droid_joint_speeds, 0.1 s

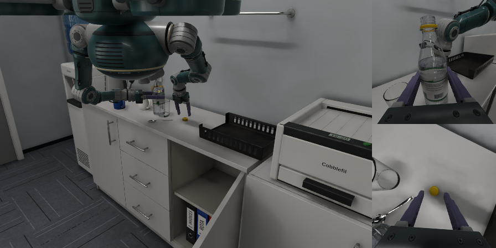R joints 51 9 -79 61 34 -65 -116, 436 -64 848, 36 -3 -93, -8 -100 0, 52. L joints -3 15 -10 84 108 -52 79, 359 35 964, 49 -87 -7, -87 -49 0, 59. Torso joints 658. Camera -889 -497 1357, 88 28 -38, 30 -95 0

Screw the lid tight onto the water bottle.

[-0.07, -0.23, -0.02, -0.61, 0.00, 0.37, -0.17, 0.35, 0.00, 0.00, 0.00, 0.00, 0.00, 0.00, 0.00, 0.29, 0.000]
